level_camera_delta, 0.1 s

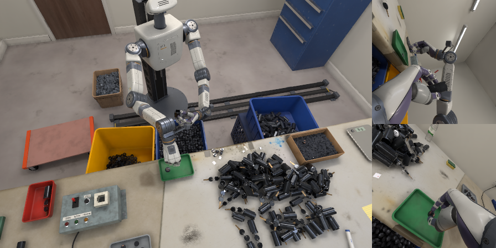R -36 979 418, 0 100 0, 30 0 -95, 7, tips 15 30 124, 16 60 125, 6 44 63, -10 41 57, -22 41 51. L -25 923 678, -83 -56 3, 4 -1 100, 22, tips 13 -31 126, 23 -67 125, 4 -68 124, -10 -36 101, -21 -38 54. Base. Camera 1808, 1 83 55, 100 -2 0

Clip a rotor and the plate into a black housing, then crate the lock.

R501455523500500500493t501513496i502488496m500501500r500500500l500500500 L500500500500500500485t502466487i499515496m501515494r500500500l500500500 B500500500
